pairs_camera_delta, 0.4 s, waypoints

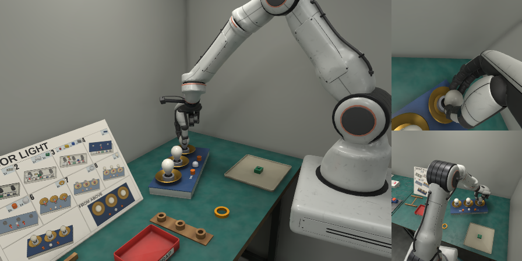R -52 29 1240, 2 93 37, -22 -36 91, 34, tips 23 37 176, 34 91 178, 9 93 178, -14 61 80, -31 59 72. Base. Camera 594, -1 -93 -37

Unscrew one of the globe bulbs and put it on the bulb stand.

position x=+3 y=+1 z=+0 rotation rx=-0.2 ry=-10.5 rz=-4.0 grip=-15 thumb thumb_x=-3 thumb_y=+18 thumb_z=-5 index index_x=-1 index_y=-7 index_z=-2 middle middle_x=+0 middle_y=-8 middle_z=-3 ring ring_x=+0 ring_y=+0 ring_z=+0 little little_x=+1 little_y=-1 little_z=+1 | base forward=+0 left=+0 turn_left=+0.0
